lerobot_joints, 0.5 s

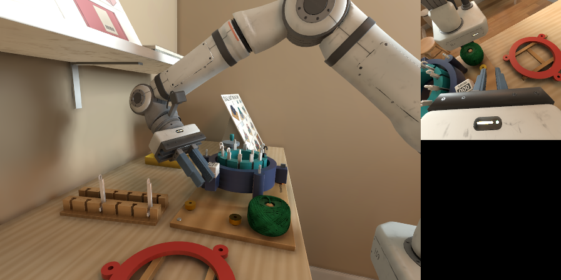R joints -4 43 80 16 105 24, 527 92 887, -74 23 -64, 35 93 -7, 20. Torso joints 359. Base. Camera 362 482 1060, 36 -91 -22, -93 -37 3
{"j1.pos": -3.7, "j2.pos": 42.9, "j3.pos": 79.6, "j4.pos": 16.5, "j5.pos": 105.3, "j6.pos": 23.6, "grip.pos": 18, "t1.pos": 359.4, "forward.pos": 0.0, "left.pos": 0.0, "turn_left.pos": 0.0}

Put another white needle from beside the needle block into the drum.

{"j1.pos": 6.5, "j2.pos": 42.4, "j3.pos": 78.1, "j4.pos": 42.2, "j5.pos": 88.2, "j6.pos": 50.8, "grip.pos": 18, "t1.pos": 359.4, "forward.pos": 0.0, "left.pos": 0.0, "turn_left.pos": 0.0}
